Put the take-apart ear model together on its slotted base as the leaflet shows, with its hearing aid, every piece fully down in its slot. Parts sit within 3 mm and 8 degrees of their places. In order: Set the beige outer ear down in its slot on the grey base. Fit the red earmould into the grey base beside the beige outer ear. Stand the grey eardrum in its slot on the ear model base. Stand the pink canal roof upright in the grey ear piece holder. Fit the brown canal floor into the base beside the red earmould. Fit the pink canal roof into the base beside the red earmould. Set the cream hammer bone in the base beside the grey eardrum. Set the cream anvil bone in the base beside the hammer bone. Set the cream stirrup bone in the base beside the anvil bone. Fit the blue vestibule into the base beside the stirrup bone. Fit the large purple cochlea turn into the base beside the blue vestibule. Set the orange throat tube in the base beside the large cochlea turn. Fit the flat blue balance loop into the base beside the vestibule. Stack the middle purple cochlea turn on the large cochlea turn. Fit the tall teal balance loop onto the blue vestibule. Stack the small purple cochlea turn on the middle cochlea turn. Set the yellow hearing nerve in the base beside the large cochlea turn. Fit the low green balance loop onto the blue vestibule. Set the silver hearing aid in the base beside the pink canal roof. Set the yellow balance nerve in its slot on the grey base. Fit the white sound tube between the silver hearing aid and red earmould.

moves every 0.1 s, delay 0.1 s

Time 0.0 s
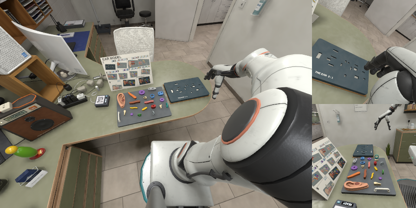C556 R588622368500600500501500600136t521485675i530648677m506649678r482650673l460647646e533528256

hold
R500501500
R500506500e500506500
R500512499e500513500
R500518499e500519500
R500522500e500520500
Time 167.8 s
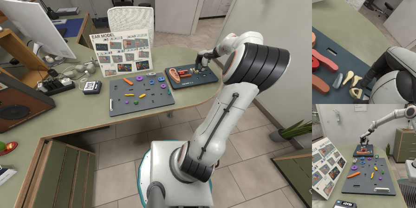C556 R587634424498600500478500597021t521537677i522596678m509562599r486559587l470556580e558542302

R490488497r500499506l500500503
R478493494m500500502r500500503
R467496491t500499500r500501502l500500501
R457498488
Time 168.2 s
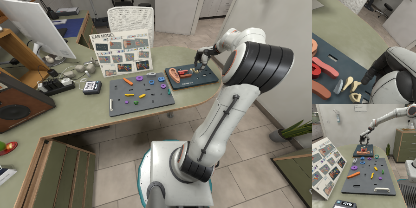C556 R580630422498600500478499597028t522532676i522601678m509562604r486556593l469556584e553539297

R450499486m500500501
R447499486
R447499486
R446499486
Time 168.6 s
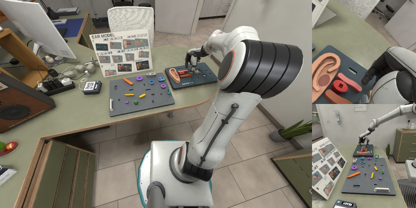C556 R556630416499600500478500598028t522532676i522601678m509561605r486557594l469555585e545534289

R447498485500499500500
R447498485
R447499486500500500500
R449500486
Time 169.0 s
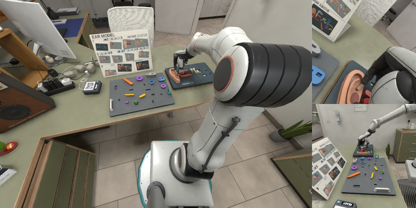C556 R533630410500600500478500597028t522532676i522601678m509561605r486557594l469555585e540531281

R449500486
R457504488
R467509491
R480512494
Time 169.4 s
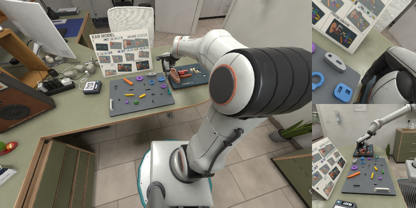C556 R515631406500600500478500598028t522532676i522601678m509561605r486557594l469555585e537531278

R491510497
R497506499
R500502499
hold
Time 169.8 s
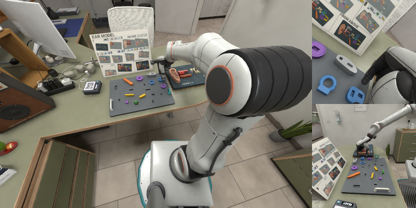C556 R511635405500600500478500597028t522532676i522601678m509561605r486557594l469555585e536531279

hold
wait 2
R501499500
R502499500
hold
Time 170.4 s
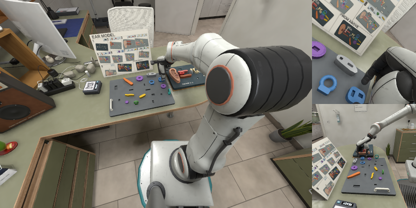C556 R511635405499600500478500597028t522532676i522601678m509561605r486557594l469555585e536531279

hold
hold
R500501499
R501503500
R501508500
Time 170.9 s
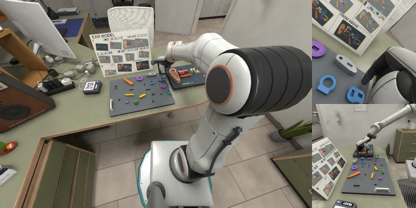C556 R512636405499600500478500597028t522532676i522601678m509561605r486557594l469555585e536531279

R501512500
R501513500
R501510500500500500500t500502500i500497500
R501505499t500505500i500495500
